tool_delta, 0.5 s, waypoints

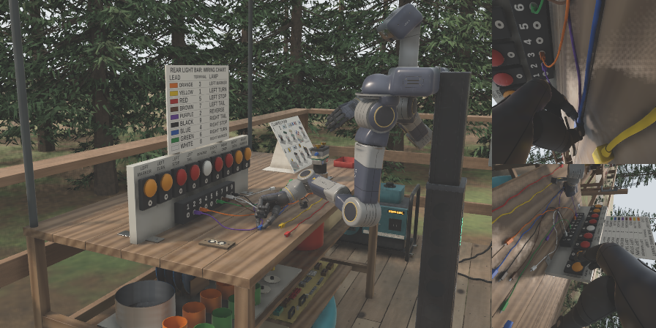R 408 267 2144, -63 71 32, -46 0 -89, 96, tips 15 -12 123, 21 106 124, 4 106 125, -13 107 122, -28 104 102. L 57 543 1580, -36 61 -70, 89 0 -46, 0, tips 15 -36 124, 16 -58 125, 7 -44 67, -9 -40 59, -21 -39 54. Base. Camera 556, 0 20 98, 100 0 0

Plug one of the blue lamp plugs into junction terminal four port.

R500500500500500499500t500500500i500500500r500500500 L458491466519497519499t501485495i503514495m500499497r500499499l500500499 B500500500
